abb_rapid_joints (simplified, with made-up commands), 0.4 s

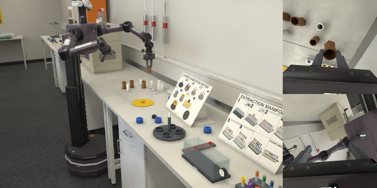R joints 41 64 -35 112 -75 60 51, 351 -124 397, -41 89 -20, -88 -32 35, 110. L joints 98 24 -120 61 -70 19 98, 612 220 197, 0 0 -100, 51 86 0, 36. Torso joints 930. Base. Camera 1477 -2276 810, -34 88 -32, 94 35 -2
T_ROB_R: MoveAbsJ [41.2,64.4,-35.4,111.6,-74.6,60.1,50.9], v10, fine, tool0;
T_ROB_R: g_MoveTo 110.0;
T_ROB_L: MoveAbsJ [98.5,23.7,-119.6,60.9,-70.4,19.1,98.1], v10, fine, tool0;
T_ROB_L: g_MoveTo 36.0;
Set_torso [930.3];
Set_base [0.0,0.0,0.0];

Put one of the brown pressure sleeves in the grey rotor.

T_ROB_R: MoveAbsJ [56.5,45.7,-57.4,105.9,-72.5,43.4,64.1], v400, fine, tool0;
T_ROB_L: MoveAbsJ [98.5,23.9,-119.5,61.3,-70.4,19.0,98.2], v10, fine, tool0;
T_ROB_L: g_MoveTo 0.3;
Set_base [0.1,0.1,0.0];
